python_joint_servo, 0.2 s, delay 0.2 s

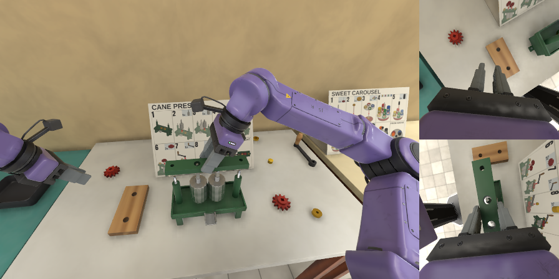R joints 110 58 101 115 88 101 -46, 428 -122 231, 10 45 -89, 98 -21 0, 38. L joints 131 60 64 103 95 81 -37, 535 213 181, 27 -37 -89, -80 -60 1, 22. Torso joints 569. Base. Camera 133 -28 539, 75 -26 -60, -33 -95 0
right.servo_j([1.927, 1.008, 1.755, 2.001, 1.544, 1.760, -0.810])
right.gripper.move(0.038)
left.servo_j([2.291, 1.041, 1.108, 1.806, 1.656, 1.422, -0.652])
left.gripper.move(0.022)
torso.move(0.569)
base.move(0.000, 0.000, 0.000)

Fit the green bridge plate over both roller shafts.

right.servo_j([1.909, 1.022, 1.750, 2.025, 1.541, 1.734, -0.799])
right.gripper.move(0.028)
left.servo_j([2.292, 1.044, 1.108, 1.809, 1.655, 1.422, -0.651])
